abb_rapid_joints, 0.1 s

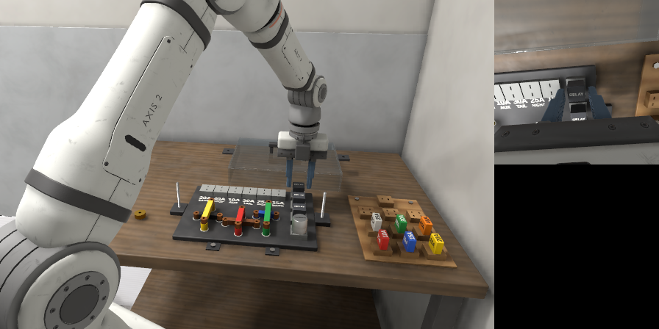R joints 8 36 94 0 50 -30, 627 -83 57, 0 0 -100, 36 -93 0, 37. Torso joints 469. Base. Camera -94 -317 458, 80 42 -43, 47 -88 1
MoveAbsJ [8.3,35.9,94.0,0.0,50.2,-29.7], vmax, fine, tool0;
g_MoveTo 36.7;
Set_torso [468.8];
Set_base [0.0,0.0,0.0];

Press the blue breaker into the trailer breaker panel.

MoveAbsJ [9.2,34.4,93.6,0.0,52.2,-30.5], vmax, fine, tool0;
Set_base [-0.3,0.0,0.0];
